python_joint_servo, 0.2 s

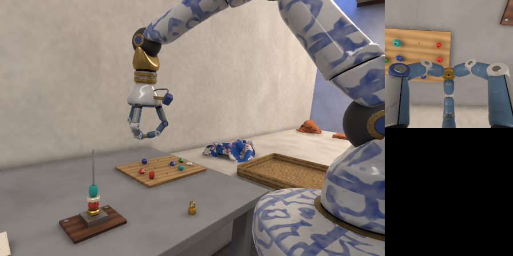R joints -21 31 8 88 -4 60 -44, 513 230 132, 1 1 -100, 27 96 1, 17, tips 0 -17 131, 14 8 131, -14 8 131. Torso joints 528. Base. Camera -72 486 272, 80 -58 -16, -57 -82 7
arm.servo_j([-0.375, 0.545, 0.132, 1.536, -0.076, 1.056, -0.768])
arm.gripper.move(0.017)
arm.move_thumb(0.000, -0.017, 0.131)
arm.move_index(0.014, 0.008, 0.131)
arm.move_middle(-0.014, 0.008, 0.131)
torso.move(0.528)
base.move(0.000, 0.000, 0.000)

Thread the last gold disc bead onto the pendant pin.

arm.servo_j([-0.448, 0.498, 0.168, 1.564, -0.089, 1.077, -0.735])
arm.gripper.move(0.002)
arm.move_thumb(0.000, -0.009, 0.127)
arm.move_index(0.004, 0.002, 0.124)
arm.move_middle(-0.003, 0.002, 0.124)
